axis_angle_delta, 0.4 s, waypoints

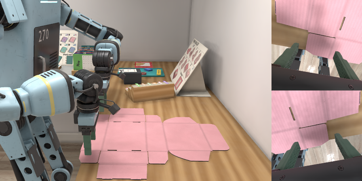R 308 -297 57, -1 4 -100, 7 -100 -4, 80. L 287 38 57, -1 -3 -100, 5 -100 3, 80. Base. Camera 504 -1066 494, -6 95 -31, 100 7 1

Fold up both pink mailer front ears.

right position: 0.0 0.1 -4.1; rotation: 0.05 -0.96 0.27 0.2
left position: 0.1 -0.4 -4.0; rotation: -0.54 -0.82 0.18 0.1
base: 0.0 0.0 0.0
